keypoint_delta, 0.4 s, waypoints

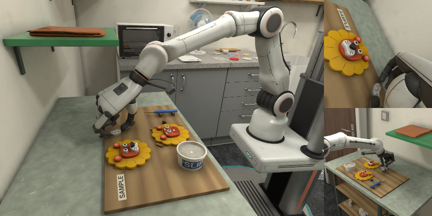R -150 376 585, -19 97 18, -73 -2 -68, 24, tips 24 35 155, 24 98 156, 9 62 105, -14 58 93, -30 55 85. Base. Camera 391, 2 43 90, 100 -4 0

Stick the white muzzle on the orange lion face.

R500500500493500494507500507t500508500i500496501m500500500r500500500l500500500
